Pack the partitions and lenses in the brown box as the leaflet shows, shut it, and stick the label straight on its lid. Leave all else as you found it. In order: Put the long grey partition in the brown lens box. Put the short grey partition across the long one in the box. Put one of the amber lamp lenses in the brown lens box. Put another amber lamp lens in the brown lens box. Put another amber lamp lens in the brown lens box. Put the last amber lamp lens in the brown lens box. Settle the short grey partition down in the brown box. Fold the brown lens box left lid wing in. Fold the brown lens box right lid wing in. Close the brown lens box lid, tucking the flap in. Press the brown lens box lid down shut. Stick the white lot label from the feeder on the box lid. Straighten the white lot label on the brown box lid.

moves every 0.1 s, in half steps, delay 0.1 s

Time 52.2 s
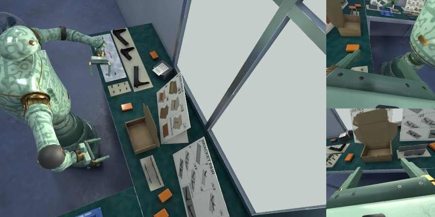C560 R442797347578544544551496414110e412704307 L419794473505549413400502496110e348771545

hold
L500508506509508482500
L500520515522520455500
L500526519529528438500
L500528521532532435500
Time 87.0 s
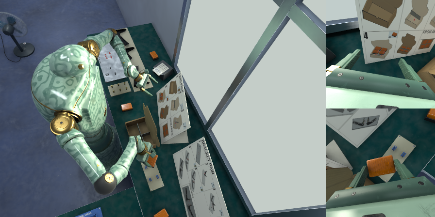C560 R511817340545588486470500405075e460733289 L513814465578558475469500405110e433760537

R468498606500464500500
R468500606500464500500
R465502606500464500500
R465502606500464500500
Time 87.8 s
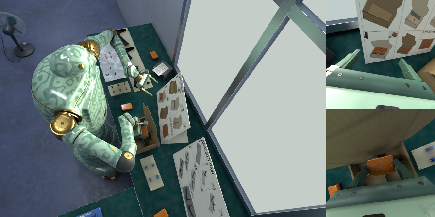C560 R497818386546588511523500403075e478739313 L513814465578558475469500405110e433760537

R479500561500478500500
hold
hold
hold
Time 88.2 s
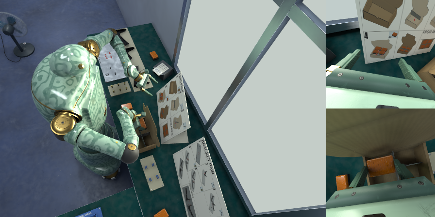C560 R493818397544588516536499407075e481740323 L513814465578557475469500405110e433760537

hold
hold
hold
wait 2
R509520508
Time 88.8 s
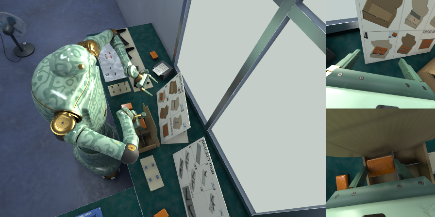C560 R493818397544588517536500407075e481740322 L513814465578558475469500405110e433760537

R516542512
R514552509
R507550505501498499500
R501538501
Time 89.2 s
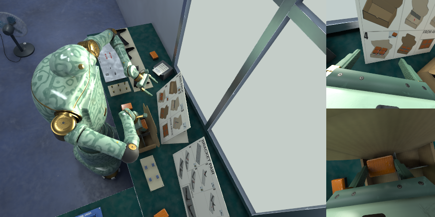C560 R496827399544588516536500407075e481747325 L513814465578558475469500405110e433760537

R500524500
R502516496
R502514493
R500516494
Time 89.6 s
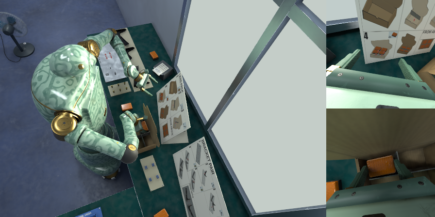C560 R496832398544588517537500407075e480750325 L513814465578558475469500405110e433760537

R500516497
R500516500
R500516500500500500503
R497510500
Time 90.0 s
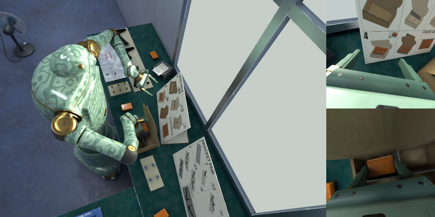C560 R497836398544588517536500407075e479752325 L513814465578558475469500405110e433760537

R499502501
hold
R499500501
hold
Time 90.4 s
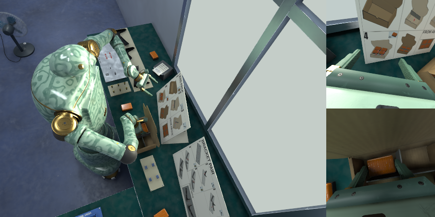C560 R496837398544588517537500407078e479753326 L513814465578557475469500405110e433760537

hold
R500480500 L498502552511496509500
R499458499 L496504607523490520496
R499434501 L495502630526486523500
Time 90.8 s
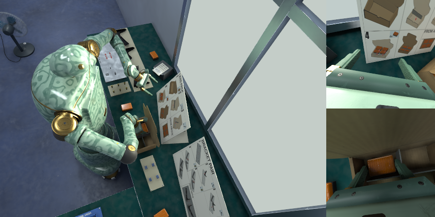C560 R496836398544588517537500407078e479752325 L513815469577560478471502404110e433757538

R500426500 L495504630523484523495
R500450500 L496504629520482525500
L495502627517480525500
R500498500 L495502627514476525500
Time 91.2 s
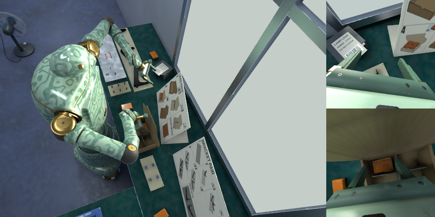C560 R496823398544588517536500407078e481744323 L512816497566575497480514403105e429742544

L494502626510474523496
L494500626506472522500
L492500624502470520500
L494504623496466520500
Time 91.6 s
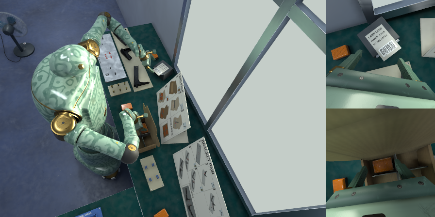C560 R496823398544588517536500407078e481743323 L511816524551585514495519402101e426735545

L494508620492464515497
L494516617487460512500
L494524617482456510500
L495536612478452506500
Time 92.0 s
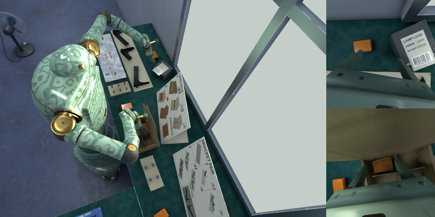C560 R496823398544588517536500407078e481743323 L509819551535592520520513403098e426734545

L497542599477454501500
L496530559486470499500
L499510520496488498497
L499498501501498499497
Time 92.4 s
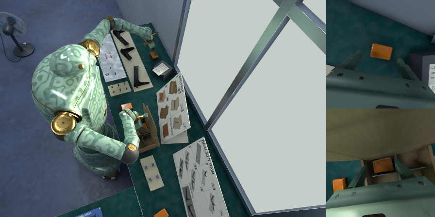C560 R496823398544588517536500407078e481743323 L509827571527595514548499412098e431742543

L499498499
hold
hold
hold
